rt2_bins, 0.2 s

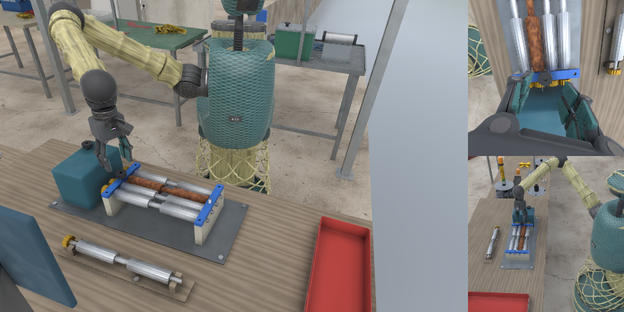R 669 -358 162, -1 -1 -100, 76 -65 0, 57. Base. Camera 1388 -12 703, -81 1 -58, -1 100 4

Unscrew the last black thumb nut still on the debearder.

0 129 130 127 127 128 125 126 128 128 128
